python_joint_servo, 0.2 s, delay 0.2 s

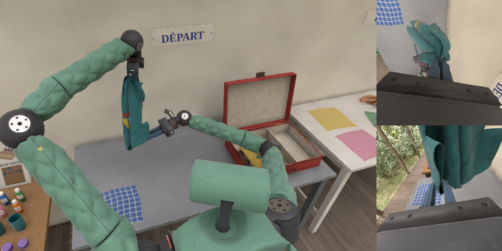R joints 70 35 -65 101 -51 47 -53, 769 75 294, -11 96 -25, 99 12 0, 20. L joints 139 32 -108 89 -68 87 -52, 797 116 632, 37 0 -93, 89 -26 36, 5. Torso joints 621. Base. Camera -285 238 1192, 74 -27 -62, -33 -94 1
right.servo_j([1.229, 0.617, -1.142, 1.760, -0.897, 0.812, -0.919])
right.gripper.move(0.020)
left.servo_j([2.419, 0.551, -1.892, 1.558, -1.187, 1.510, -0.905])
left.gripper.move(0.005)
torso.move(0.621)
base.move(0.000, 0.000, 0.000)

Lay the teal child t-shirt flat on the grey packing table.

right.servo_j([1.229, 0.614, -1.143, 1.761, -0.900, 0.809, -0.917])
right.gripper.move(0.000)
left.servo_j([2.419, 0.551, -1.892, 1.559, -1.188, 1.509, -0.906])
left.gripper.move(0.003)
